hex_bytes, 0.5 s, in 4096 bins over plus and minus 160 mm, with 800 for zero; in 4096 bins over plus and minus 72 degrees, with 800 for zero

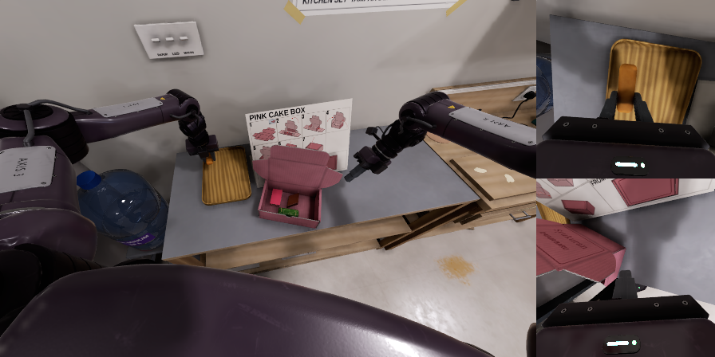R 283 513 367, -48 87 -12, 84 50 20, 0. L -253 581 517, -4 98 17, 97 0 24, 29. Base. Head 13 54. Camera 655, 0 82 58, 100 0 0

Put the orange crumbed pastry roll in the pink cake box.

7F67FD7FD800800800FFF295AFD58D7977FCA42C56800800800800800
